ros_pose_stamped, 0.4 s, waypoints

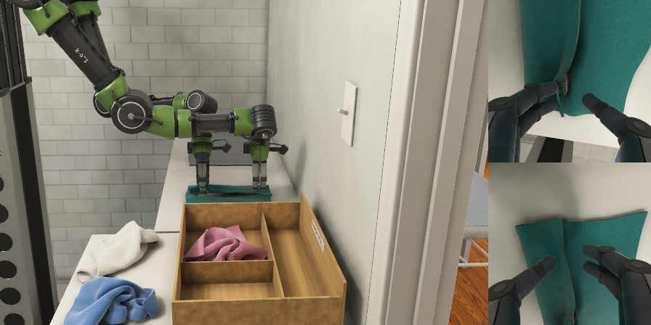R 636 -82 54, 0 10 -99, 0 -99 -10, 30, tips 0 -24 145, 12 23 147, -12 23 147. L 472 -79 55, 0 10 -100, 1 -100 -10, 30, tips 0 24 145, 12 -23 147, -12 -23 146. Base. Camera 494 -1484 602, 7 94 -32, 100 -7 1
right_pose: {position: {x: 0.6364, y: -0.0816, z: 0.0539}, orientation: {x: -0.999, y: -0.001, z: 0.001, w: 0.051}}
right_gripper: {position: 0.0304}
right_thumb: {thumb_x: 0.0000, thumb_y: -0.0244, thumb_z: 0.1455}
right_index: {index_x: 0.0115, index_y: 0.0234, index_z: 0.1469}
right_middle: {middle_x: -0.0115, middle_y: 0.0229, middle_z: 0.1467}
left_pose: {position: {x: 0.4717, y: -0.0792, z: 0.0547}, orientation: {x: -0.999, y: -0.003, z: -0.001, w: 0.048}}
left_gripper: {position: 0.0297}
left_thumb: {thumb_x: 0.0000, thumb_y: 0.0239, thumb_z: 0.1453}
left_index: {index_x: 0.0115, index_y: -0.0232, index_z: 0.1465}
left_middle: {middle_x: -0.0115, middle_y: -0.0226, middle_z: 0.1463}
base: {forward: 0.0000, left: 0.0000, turn_left: 0.000}

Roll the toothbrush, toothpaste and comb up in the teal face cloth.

right_pose: {position: {x: 0.6366, y: -0.1300, z: 0.0561}, orientation: {x: -1.000, y: -0.001, z: 0.000, w: 0.009}}
right_gripper: {position: 0.0303}
right_thumb: {thumb_x: 0.0000, thumb_y: -0.0246, thumb_z: 0.1454}
right_index: {index_x: 0.0115, index_y: 0.0233, index_z: 0.1469}
right_middle: {middle_x: -0.0115, middle_y: 0.0237, middle_z: 0.1468}
left_pose: {position: {x: 0.4723, y: -0.1275, z: 0.0562}, orientation: {x: -1.000, y: -0.004, z: -0.001, w: 0.007}}
left_gripper: {position: 0.0300}
left_thumb: {thumb_x: 0.0000, thumb_y: 0.0238, thumb_z: 0.1455}
left_index: {index_x: 0.0115, index_y: -0.0234, index_z: 0.1466}
left_middle: {middle_x: -0.0115, middle_y: -0.0229, middle_z: 0.1464}
